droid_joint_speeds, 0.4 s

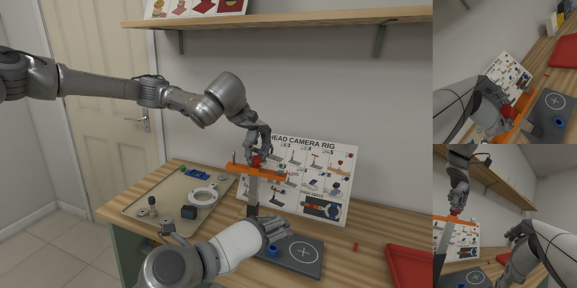R joints 32 17 -50 84 -28 -21 87, 709 78 224, 46 59 -66, 75 14 64, 104, tips 9 -10 133, 25 112 135, 6 113 135, -11 113 131. L joints 58 53 -57 102 40 -98 96, 720 309 309, -1 -1 -100, -73 -68 1, 27, tips 15 -29 134, 25 -72 135, 7 -72 135, -11 -44 68. Torso joints 860. Base. Camera 640 -343 624, -5 92 -38, 100 5 -1

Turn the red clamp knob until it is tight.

[0.00, 0.00, 0.00, 0.00, 0.00, 0.01, 0.00, 0.00, 0.000, 0.000, 0.000, 0.000, 0.000, 0.000, 0.000, 0.000, 0.000, 0.000, 0.000, 0.000, -0.13, 0.45, 0.04, 0.10, 0.54, 1.40, -1.86, 0.88, 0.000, -0.003, -0.001, -0.001, 0.003, -0.002, 0.000, 0.000, 0.000, 0.000, -0.001, -0.010, -0.001, 0.000, 0.000, 0.000]
